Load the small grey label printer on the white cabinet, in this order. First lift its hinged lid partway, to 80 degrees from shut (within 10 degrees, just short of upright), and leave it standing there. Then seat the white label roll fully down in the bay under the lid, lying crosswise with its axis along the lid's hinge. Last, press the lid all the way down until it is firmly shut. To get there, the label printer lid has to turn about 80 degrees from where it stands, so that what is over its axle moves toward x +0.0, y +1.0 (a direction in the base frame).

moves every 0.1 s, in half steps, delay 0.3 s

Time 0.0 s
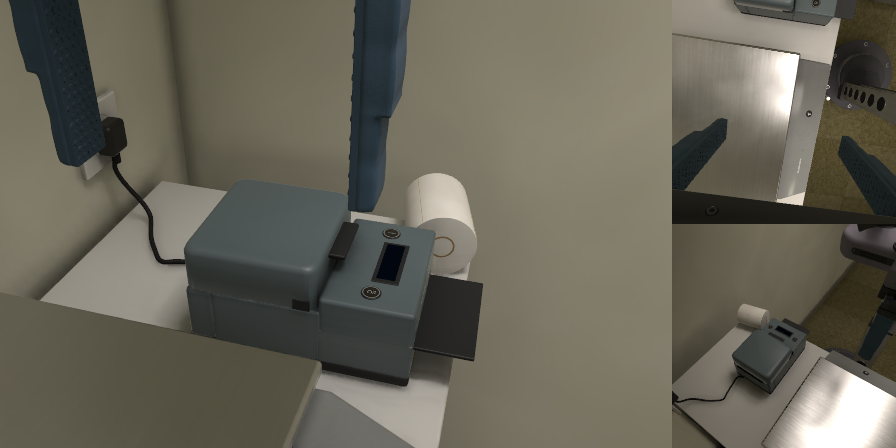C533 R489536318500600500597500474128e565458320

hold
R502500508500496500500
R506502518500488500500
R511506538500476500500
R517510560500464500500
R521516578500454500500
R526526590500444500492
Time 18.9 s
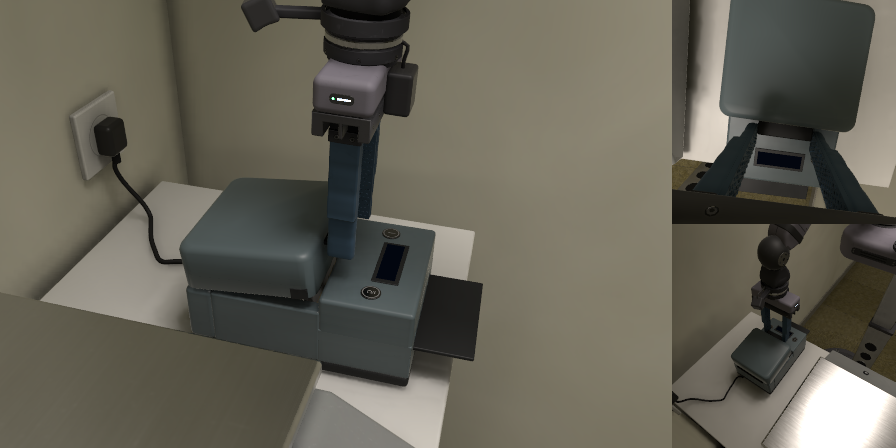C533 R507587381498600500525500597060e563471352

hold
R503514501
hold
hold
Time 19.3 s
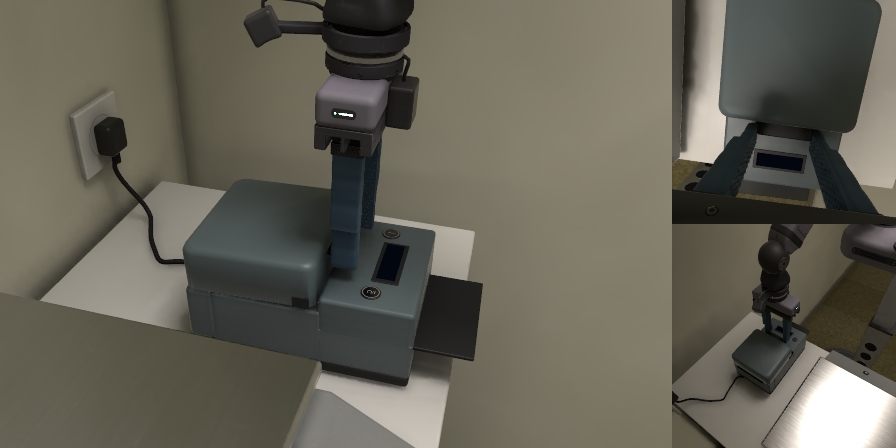C533 R508590381499600500525500597060e562473353

R500504500
R498500501499500498525
R498498501
hold
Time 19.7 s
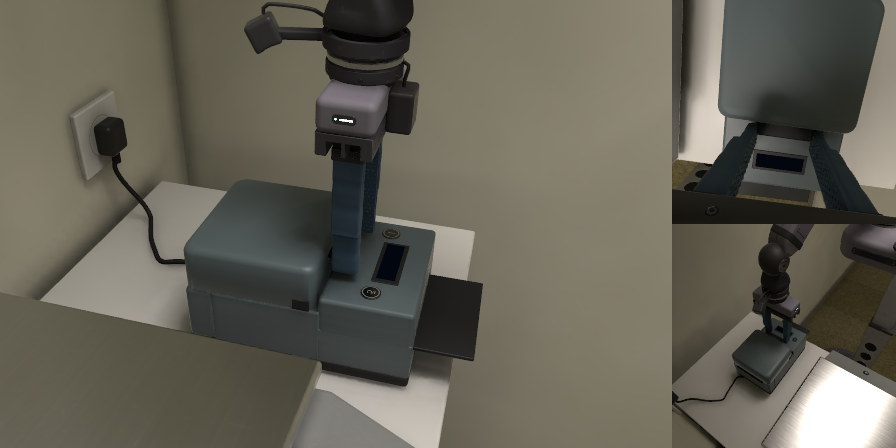C533 R508590381499600500525500597060e562473353

hold
R500498500
R502486499
R503468498
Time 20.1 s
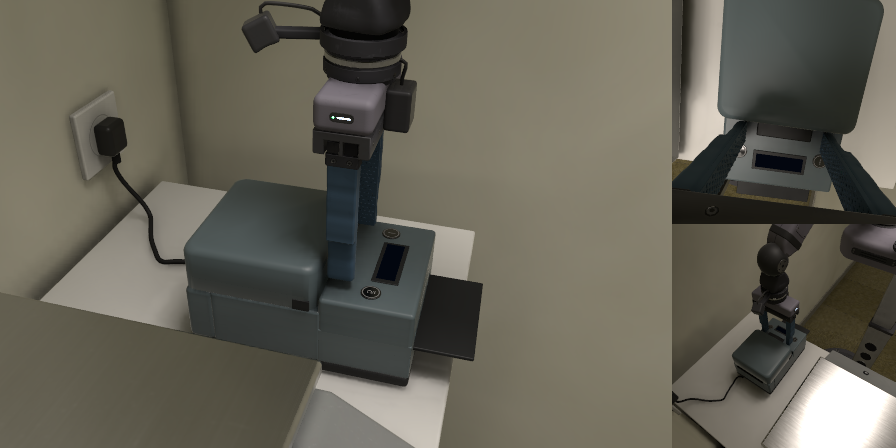C533 R508590381500600500525500597085e562473353

R506442499
R508420498500500500509
R508408498
R508412498500500500540
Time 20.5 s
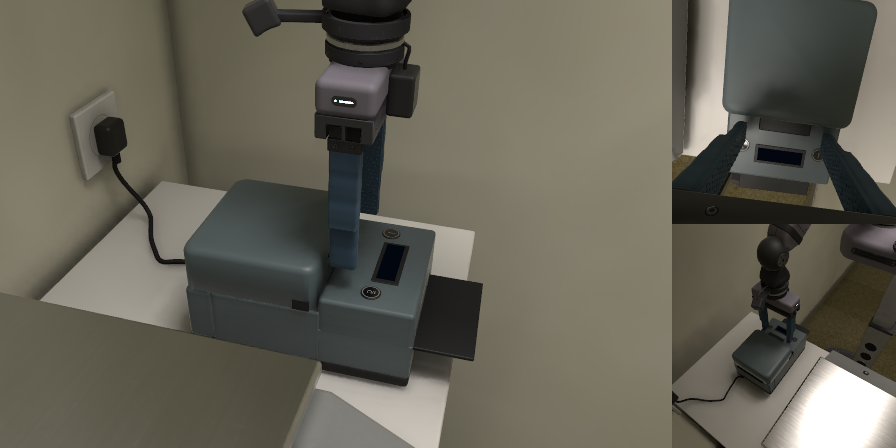C533 R508585381500600500525500597085e563471352

R506436499499500498534
R504460500
R501482502
R500494500
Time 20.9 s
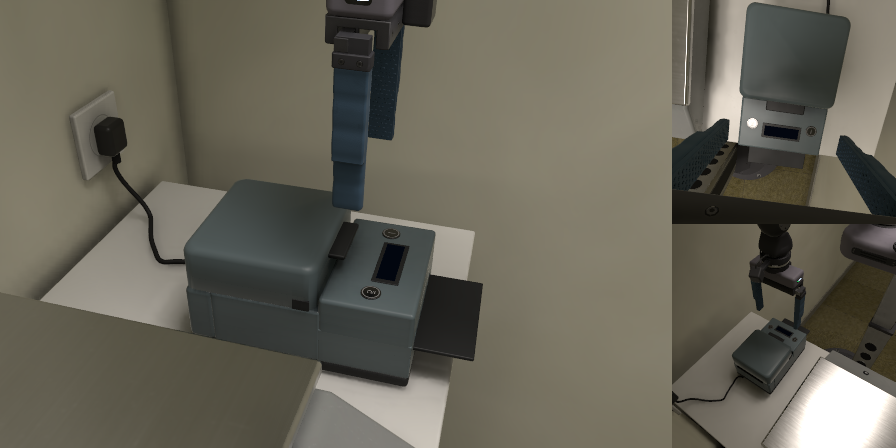C533 R510566381499600500525500597128e569461349

hold
hold
hold
hold
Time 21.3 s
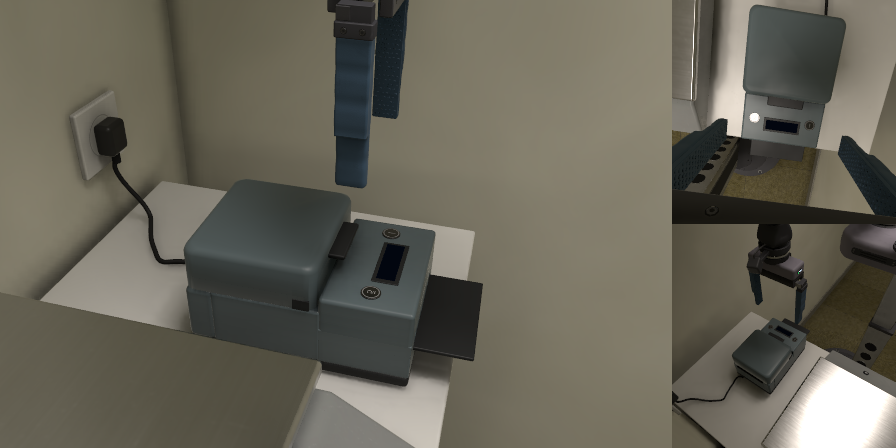C533 R510563381500600500525500597128e571459348

hold
hold
hold
hold
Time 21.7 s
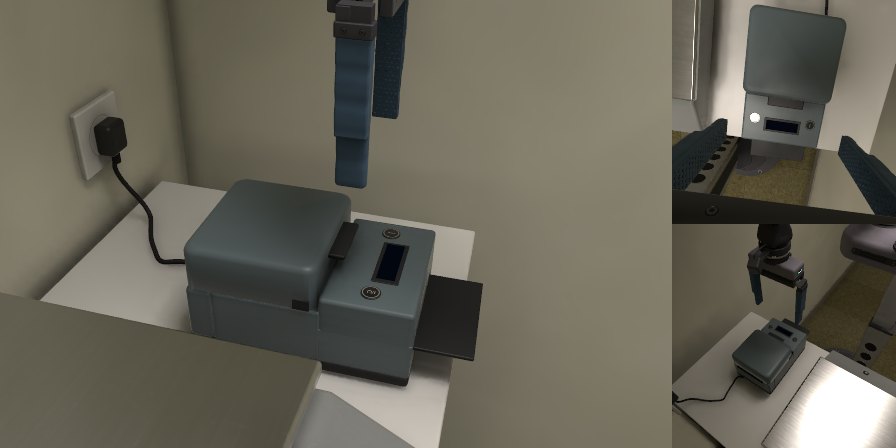C533 R510563381500600499525500597128e571459348

hold
hold
hold
hold
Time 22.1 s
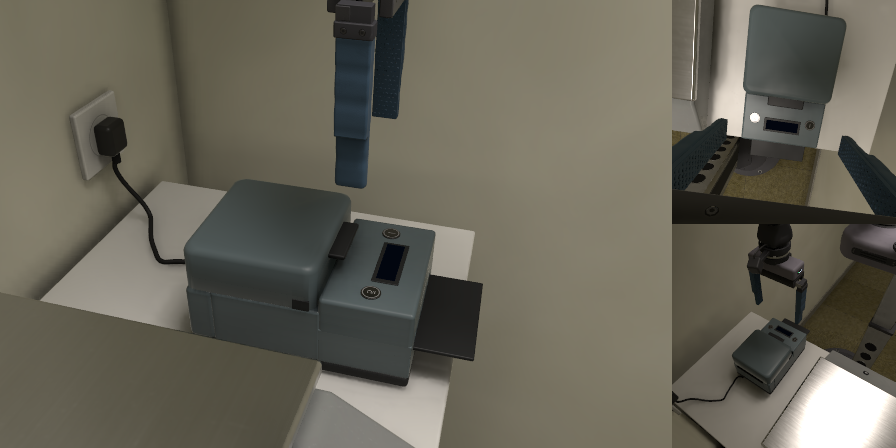C533 R510563381500600500525500597128e571459348

done
